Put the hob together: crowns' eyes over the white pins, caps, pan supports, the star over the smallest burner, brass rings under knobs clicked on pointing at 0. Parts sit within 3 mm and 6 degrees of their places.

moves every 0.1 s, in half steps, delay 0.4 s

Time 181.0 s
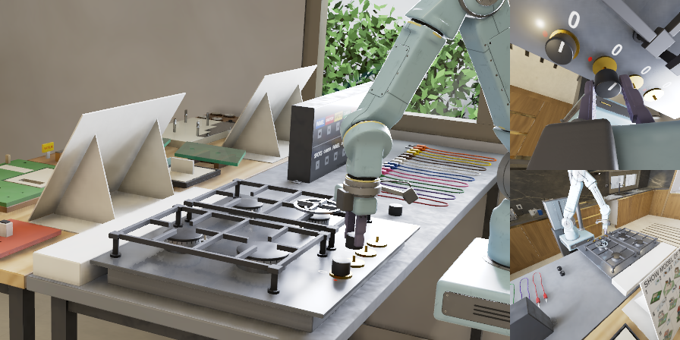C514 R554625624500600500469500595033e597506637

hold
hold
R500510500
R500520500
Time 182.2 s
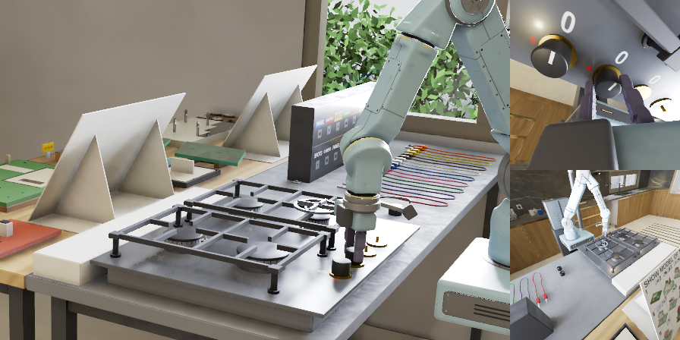C514 R554631624500600500469500595033e592509635

R500504500
R500498500
hold
hold
R500498500500500500510
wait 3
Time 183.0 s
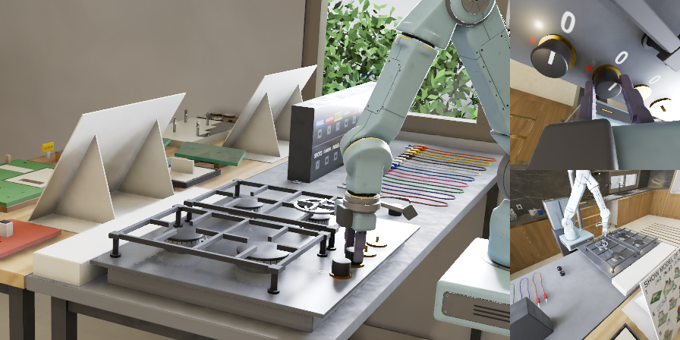C514 R554631624500600500469500595033e592509635

R500498500
R501496497
R503490497
R503472501
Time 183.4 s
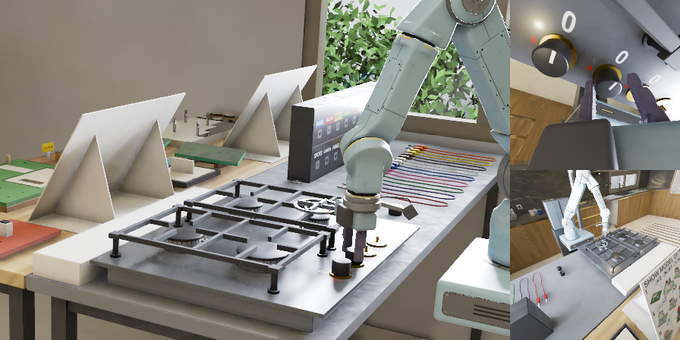C514 R554631624500600500469500595043e592509635

R504452514500502500500
R513446551500510500500
R521454589499516498500
R524472614499518498500
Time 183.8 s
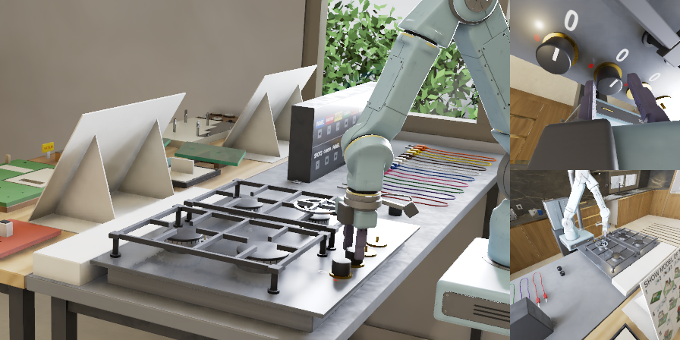C514 R555629623500600500469500595043e593508635

R522488624500520500500
R518498626500522500500
R518500626500522500500
R521500627500520500500
